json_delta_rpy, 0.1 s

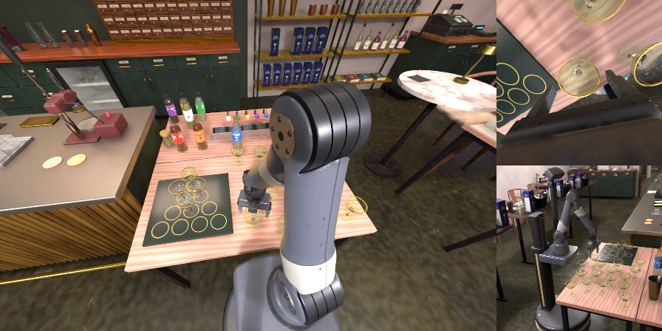R 342 80 125, 0 0 -100, -29 -96 0, 98. Base. Head -7 48. Camera 19 144 777, 66 -8 -74, -12 -99 0

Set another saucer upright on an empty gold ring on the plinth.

{"arm": {"position": {"x": -0.1, "y": 0.1, "z": -3.7}}}
